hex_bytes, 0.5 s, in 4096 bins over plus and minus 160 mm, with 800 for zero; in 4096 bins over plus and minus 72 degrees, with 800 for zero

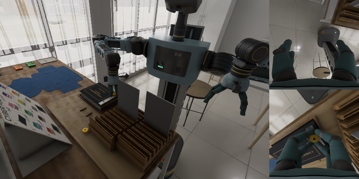R -103 492 701, 0 100 0, 29 0 -96, 2, tips 18 -9 131, 19 9 131, -19 8 132, -19 -9 131. L 383 342 446, 0 100 0, -85 0 53, 112, tips 19 66 131, 19 -66 131, -19 -66 131, -19 66 131. Base. Camera 576, 3 55 84, 100 -5 0

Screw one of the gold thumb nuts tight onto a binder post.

8018007FE7FE805CDEFF380784C7ED8007AB7EF8007997E58008647DF800800800800800800000800800800800800800800800800800800800800800800
